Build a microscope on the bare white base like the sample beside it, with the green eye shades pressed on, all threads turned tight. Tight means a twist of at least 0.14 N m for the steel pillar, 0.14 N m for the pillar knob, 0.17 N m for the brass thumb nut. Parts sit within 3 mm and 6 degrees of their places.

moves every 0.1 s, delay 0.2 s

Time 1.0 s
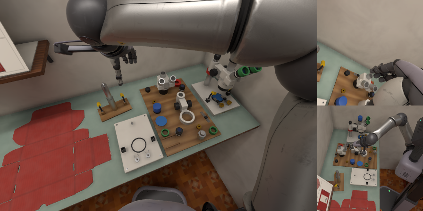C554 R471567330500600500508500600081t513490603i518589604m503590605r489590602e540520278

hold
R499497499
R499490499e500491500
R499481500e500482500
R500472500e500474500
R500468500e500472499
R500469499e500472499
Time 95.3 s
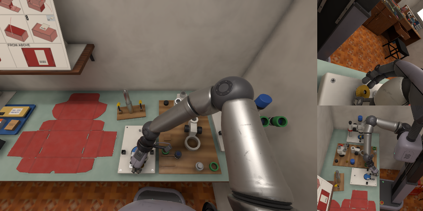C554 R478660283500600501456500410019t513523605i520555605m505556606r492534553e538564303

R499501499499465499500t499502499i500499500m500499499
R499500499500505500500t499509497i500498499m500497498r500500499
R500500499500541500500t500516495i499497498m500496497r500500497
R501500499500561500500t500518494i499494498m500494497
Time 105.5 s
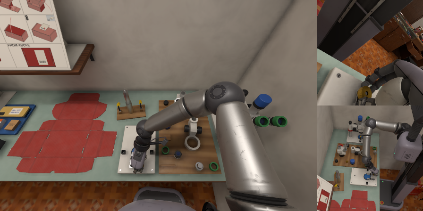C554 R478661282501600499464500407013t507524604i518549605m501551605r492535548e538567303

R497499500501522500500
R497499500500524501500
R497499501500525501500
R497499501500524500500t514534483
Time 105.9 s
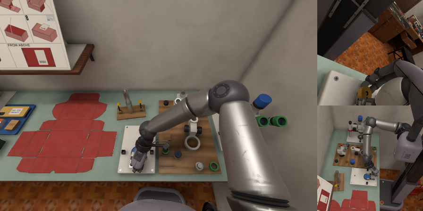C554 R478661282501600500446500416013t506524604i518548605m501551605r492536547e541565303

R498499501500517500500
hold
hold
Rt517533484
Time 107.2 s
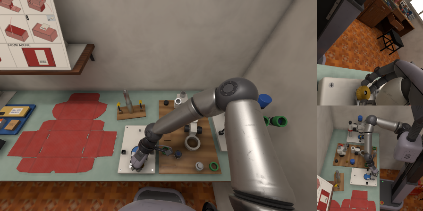C554 R478660283500600500436500423017t504523603i519552606m501552605r492536547e543564303

R499499501500451500500t506495501i501508499m502508500r500498505
R499500501500450500500t506497501m504505500r500498506
R499501500500453499500t505500501i501503500r500499505
R500501500500466499500t503501501i501500501m503499500r500500504
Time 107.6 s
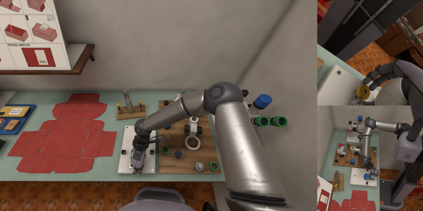C554 R478660283500600500485500401029t509518604i519559604m502560605r492534551e535569303

Rt502500501
R500500499500494500500
hold
Rt501499500
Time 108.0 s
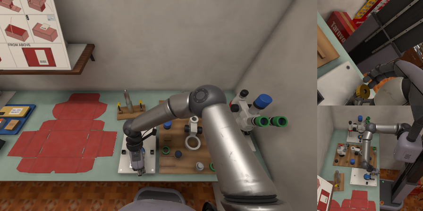C554 R478660283500600500515500401027t513520605i520560605m505559605r492534555e528570303

hold
Rt500506500i500495500m500495500
R500500500t500505500
Rt499505500i500494500m500495500
Rt499500500i500494500m500495500
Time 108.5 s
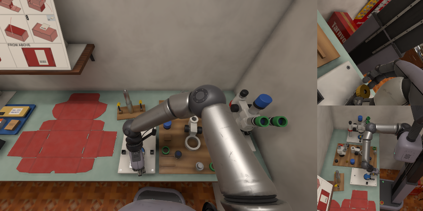C554 R478660283500600500515500401021t513522605i520556606m505556605r492534555e528570303

Ri500494500m501500500
Rt500502500i500498500m500499500
Rt501517495i499494497m500494497r500500499
Rt503527490i498490496m499489495r500500497
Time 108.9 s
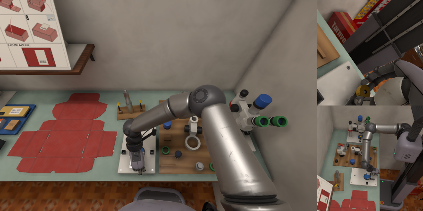C554 R478660283500600500515500401018t512522605i521552606m506554605r492534555e528570303

R500500499500504500500t503528488i498488495m499488494
R500500498500511500500t503526490m499488495
R500500498500517500500r500500498
R500500498500521500500t504529487i497486495m500486494r500500498
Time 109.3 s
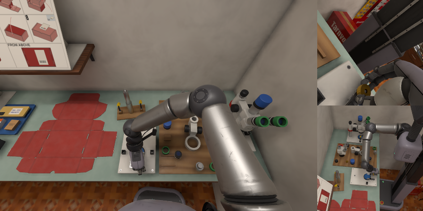C554 R478661283500600500512500401014t512525604i521551605m505553605r492534553e528570302

R500500498500522500500t506532485i496485494m500485493r500500498
R499500498500522500500t508535482i496485494m499483492r500500498
R499499498500522500500r500500498
R498499498500523500500t511535482r500500498
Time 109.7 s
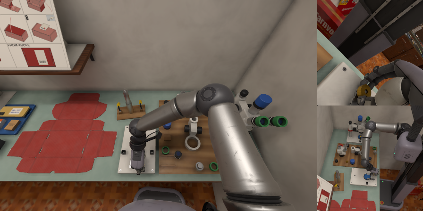C554 R478661283500600500486500401013t508525604i520549605m506553605r492534550e534569303

R498499498500519500500t513535482m499482491r500501498
R497499499500512500500
hold
R498499498t515534482i496485493m504484492r499501499
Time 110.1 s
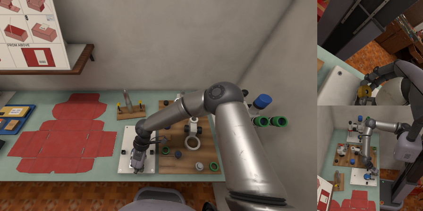C554 R478661283500600500466500406011t505527604i521549605m502552605r492535548e537568303

hold
hold
hold
hold
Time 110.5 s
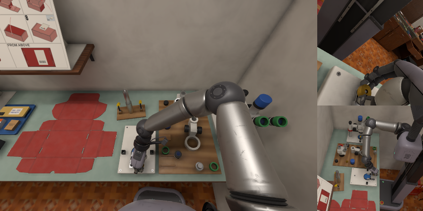C554 R478660283500600500463500407014t511526604i521551605m507553605r491536547e538567303

R501500498500507500500
R501500498500515500500
R500500498500521500500
R500499498500523500500t511535481i496482492m496483491
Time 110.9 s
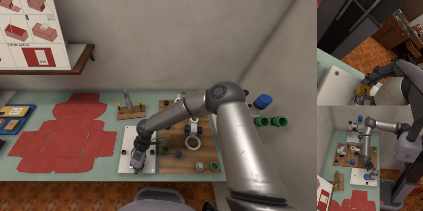C554 R478661283500600500457500410014t511525604i520551605m508553605r491536547e540567303

R500499498500524500500
R499499499500523500500
R500500499500516500500t515536481i500481492
R500499499500509500500
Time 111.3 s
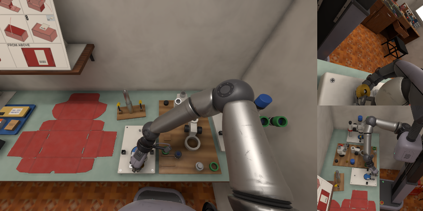C554 R478661283500600500434500425014t508525604i516552605m506552604r491536547e543564302

hold
hold
R501499498
hold
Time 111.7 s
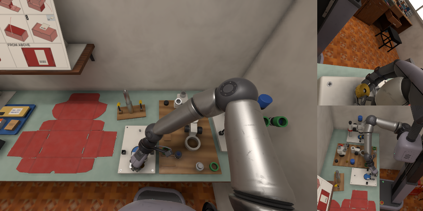C554 R478661283500600500429500430013t508526604i519552605m506551604r491536547e544564302

Rt510519494i499490497m499492497
Rt500499500i500499500m500499500
Rt500498500i500502500m500502500
Rt500498500i499503500m500503500
Rt501497500i499504500m500504500
Rt503494500i500507500m500507500r500499502
Rt505494500i501504500m500508500r500499504
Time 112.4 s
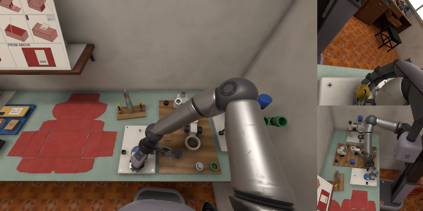C554 R478660283500600500429500430019t506523604i519554605m505554605r491536547e544563302

Rt504497500m500504500r500500505
Rt503500500r501499505
Rr501499504
Rr500499503
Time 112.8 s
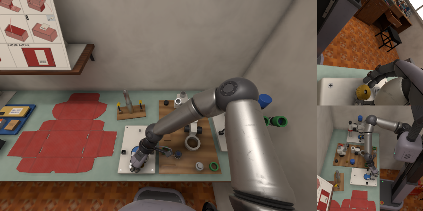C554 R478660283500600500429500430030t511517604i519559606m506561605r491535551e544563302

R500499500
R500494500t501501501r500500501
R500487500r500500501
R500485500t501501500m500499500
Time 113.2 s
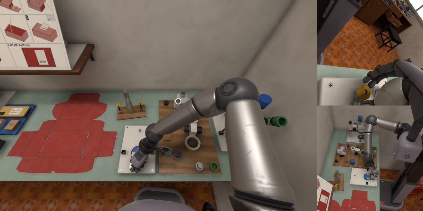C554 R478660283500600500429500430029t512518604i519559606m505560605r491534555e544563302

hold
R500495500
hold
R499499500
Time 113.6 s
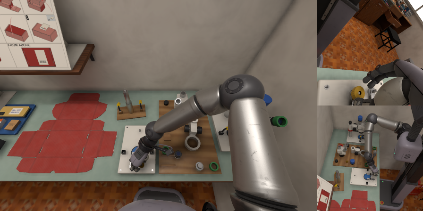C554 R478656283500600500429500430027t513520604i519559606m505559605r491534555e545560302

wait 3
R498499502500501500500
R494494514500505501500e507503500
R488484536501513503500e517509499
R487472567502524504500e534515496
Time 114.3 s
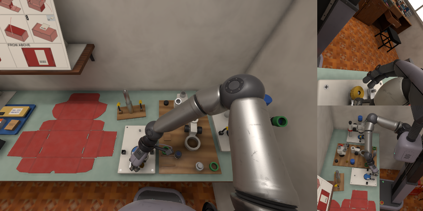C554 R478656284500600500428500430027t513520604i519559606m505559605r491534555e545560302

R498462596502535504500e544523493
R521457619501546502500e551525488
R551457627500553500500e554528483
R575463618498555498500e552525479
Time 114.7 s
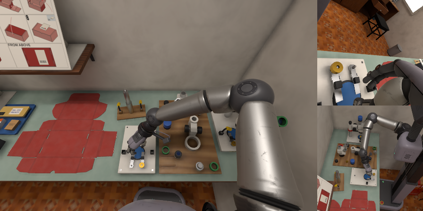C554 R474646307496600502411498454027t513520604i519559606m505559605r491534555e558567300

R584471595497551498500e544519479
R571481564497539498500
R544490534498523498500
hold
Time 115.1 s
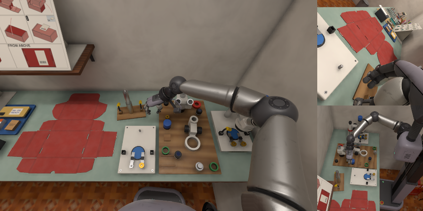C554 R497635345499600501401499513027t513519604i519559606m505559605r491534555e573574293

Re504505497
hold
hold
hold
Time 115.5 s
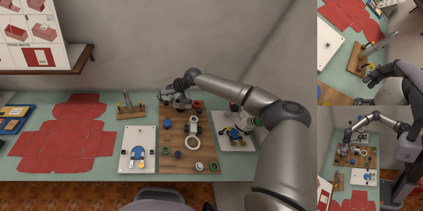C554 R505633351500600499404500527027t513519604i519559606m505559605r491534555e575574292

R498494500501505500500t500495500i500505499m500505500e503499499
R498490503501511500500i500505499
R497486507500518500500i500504500
R496485511500522500500
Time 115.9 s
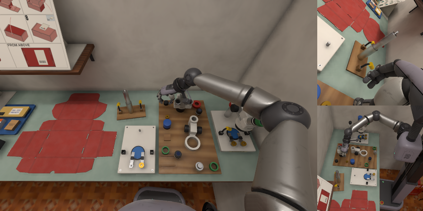C554 R505632351500600500405500530031t513518604i519561605m506561605r491534555e575573292

R494485515500524500500
R492487517500524500500
R492488518500524500500
R492490519500525500500e484484507
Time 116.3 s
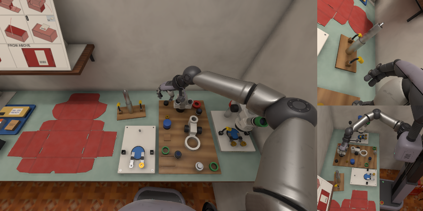C554 R504628356500600500415500553037t513515604i520564605m506564605r491534555e573567293

R492491519500525500500e482484507
R491492520501525500500e479485508
R491492520501525500500
R490493520501525500500
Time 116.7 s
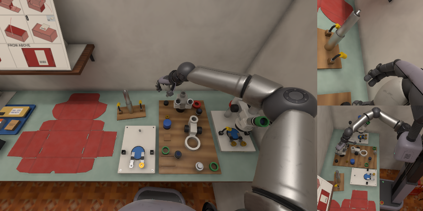C554 R502625362500600499434501575037t513515604i520564605m506564605r491534555e567561295

R490494519500525500500
R488494519500525500500
R487495518500524500500
R487495518501524500500
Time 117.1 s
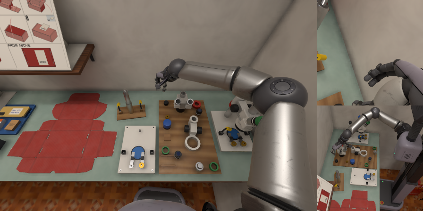C554 R499623369500600500458500591037t513515604i520564605m506564605r491534555e558557298

R485496516501525500500e466501508
R483499514501525500500
R482503507500525500500
R483507500500525500500
